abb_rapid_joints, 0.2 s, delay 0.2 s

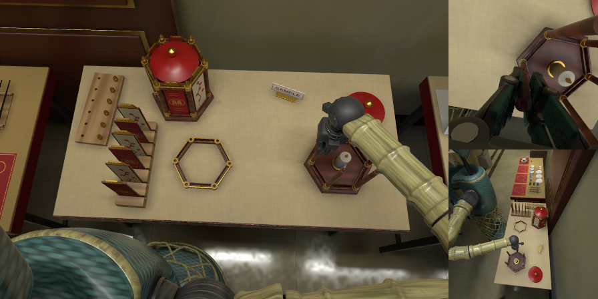R joints 117 76 46 116 88 71 34, 599 -472 207, 1 0 -100, 6 -100 0, 13. Torso joints 781. Base. Camera 156 -255 1252, 33 8 -94, 19 -98 -1
MoveAbsJ [117.2,76.1,45.5,115.9,87.6,70.7,34.4], vmax, fine, tool0;
g_MoveTo 12.8;
Set_torso [780.9];
Set_base [0.0,0.0,0.0];

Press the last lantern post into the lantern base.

MoveAbsJ [116.3,75.6,45.1,115.6,87.1,69.5,34.6], vmax, fine, tool0;
g_MoveTo 0.0;
